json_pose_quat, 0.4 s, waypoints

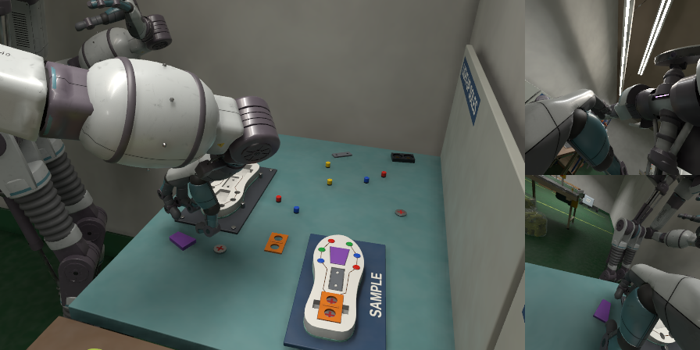R 383 -478 36, -7 -4 -100, -65 76 2, 29, tips 24 24 133, 25 92 135, 8 54 93. L 163 39 345, -87 -49 0, -40 72 -57, 119, tips 21 13 152, 30 -130 154, 6 -130 154. Base. Camera 395 -1182 525, 16 86 -48, 99 -17 1
{"right": {"position": [0.383, -0.478, 0.036], "rotation": [0.040, 0.345, -0.938, 0.005], "gripper": 0.029, "thumb": [0.024, 0.024, 0.133], "index": [0.025, 0.092, 0.135], "middle": [0.008, 0.054, 0.093]}, "left": {"position": [0.163, 0.039, 0.345], "rotation": [0.602, -0.033, -0.705, 0.375], "gripper": 0.119, "thumb": [0.021, 0.013, 0.152], "index": [0.030, -0.130, 0.154], "middle": [0.006, -0.130, 0.154]}, "base": [0.000, 0.000, 0.000]}

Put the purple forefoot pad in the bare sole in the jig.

{"right": {"position": [0.367, -0.479, 0.011], "rotation": [0.043, 0.362, -0.931, 0.011], "index": [0.024, 0.092, 0.135]}}
